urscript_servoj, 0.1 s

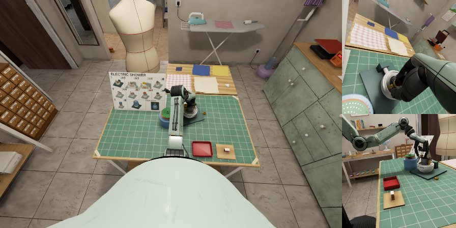R joints 1 24 89 -22 -83 34, 719 -72 1008, 0 0 -100, 78 -62 0, 25, tips 19 25 149, 20 87 150, 8 53 90, -14 48 79. Torso joints 780. Camera 103 3 1750, 58 3 -81, 5 -100 0
servoj([0.0191, 0.4245, 1.5477, -0.3774, -1.4424, 0.5986])
rq_move(199)
set_thumb([0.019, 0.025, 0.149])
set_index([0.020, 0.087, 0.150])
set_middle([0.008, 0.053, 0.090])
set_ring([-0.014, 0.048, 0.079])
set_torso([0.780])

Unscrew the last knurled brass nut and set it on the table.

servoj([0.0202, 0.4256, 1.5436, -0.3746, -1.4381, 0.5932])
rq_move(205)
set_thumb([0.019, 0.028, 0.149])
set_index([0.020, 0.082, 0.150])
set_middle([0.008, 0.053, 0.089])
set_ring([-0.014, 0.048, 0.080])
